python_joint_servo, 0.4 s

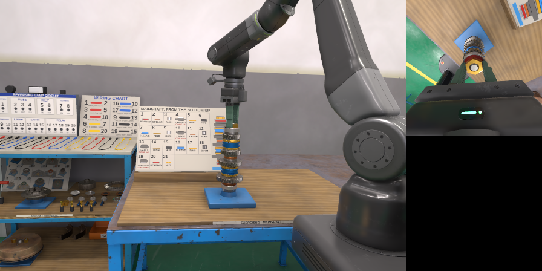R joints -31 34 78 0 69 154, 533 208 287, 0 -1 -100, 84 -54 0, 37. Torso joints 484. Base. Camera -460 409 403, 98 -10 -16, -10 -99 3
arm.servo_j([-0.544, 0.586, 1.364, -0.006, 1.197, 2.689])
arm.gripper.move(0.037)
torso.move(0.484)
base.move(0.000, 0.000, 0.000)

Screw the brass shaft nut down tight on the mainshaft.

arm.servo_j([-0.543, 0.582, 1.364, -0.002, 1.194, 2.703])
arm.gripper.move(0.056)
